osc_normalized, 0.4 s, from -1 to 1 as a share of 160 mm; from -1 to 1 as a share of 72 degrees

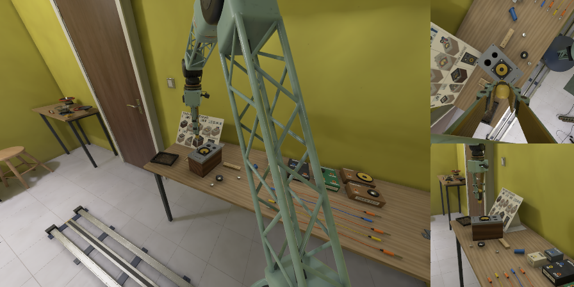R 847 -40 316, 0 0 -100, -91 42 0, 30. Base. Head -24 32. Camera 62 174 722, 77 -34 -54, -40 -92 0

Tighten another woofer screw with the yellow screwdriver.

[0.009, -0.003, -0.002, 0.001, 0.001, 0.482, 0.75, 0.000, 0.000, 0.000, 0.000, 0.000]
